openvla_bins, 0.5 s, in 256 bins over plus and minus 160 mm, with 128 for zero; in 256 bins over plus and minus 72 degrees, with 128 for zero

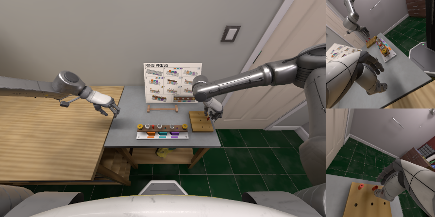R 283 42 659, 0 64 76, 91 32 -27, 22, tips 15 31 134, 25 70 136, 7 70 135, -11 43 71. L -293 32 605, 0 64 77, -100 1 0, 35, tips 14 -25 134, 26 -77 135, 7 -76 135, -11 -43 71. Base. Head 0 50. Camera 607, 0 -64 -77

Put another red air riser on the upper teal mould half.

128 134 136 128 128 128 55 128 128 128 128 128 128 128 128 128 128 128 128 128 128 128 128 128 128 86 128 128 128 128 128 128 128 128 128 128 128 128 128 128 128 128 128
